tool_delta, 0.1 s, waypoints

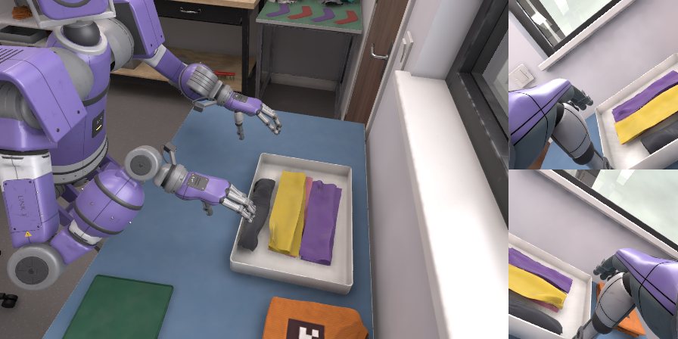R -38 594 477, 42 91 -2, 88 -41 -26, 96, tips 15 -12 123, 22 105 124, 4 106 125, -12 106 122. L 32 596 777, 39 91 -10, -89 41 22, 96, tips 15 12 123, 21 -105 124, 4 -106 125, -13 -107 122. Base. Camera 762, 2 69 72, 100 -3 0

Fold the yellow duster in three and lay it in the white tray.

R500498497500500500499t500500500i500500501m500500500r500500500 L501503497499500500499t500500500i500500500m500500500r500500500 B431500501
